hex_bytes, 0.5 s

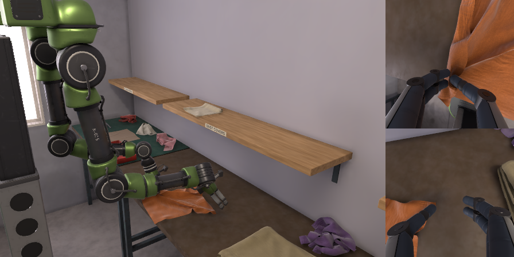R 111 719 1120, 46 85 26, 49 0 -87, 50, tips 0 -34 145, 12 33 147, -12 33 147. L -188 768 1286, -3 92 39, 54 34 -77, 0, tips 0 9 144, 12 -8 145, -12 -9 146. Base. Camera 1607, 0 33 94, 100 0 0

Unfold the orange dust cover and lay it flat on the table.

8008008008008008009968008008008008008008008008007E981885A800800800FFF80082680D8007D080C8007D4807800800800
